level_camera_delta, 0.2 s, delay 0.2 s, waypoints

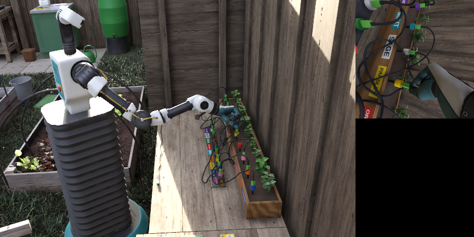R 252 903 1601, 63 64 -44, 58 0 82, 0, tips 15 38 125, 17 55 126, 6 43 73, -10 40 65, -22 39 59. Base. Camera 1066, -3 47 88, 100 6 0

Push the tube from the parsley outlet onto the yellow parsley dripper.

R496508499500500500500t502524491i503477490m500500495r500500495l501501496 B501500500
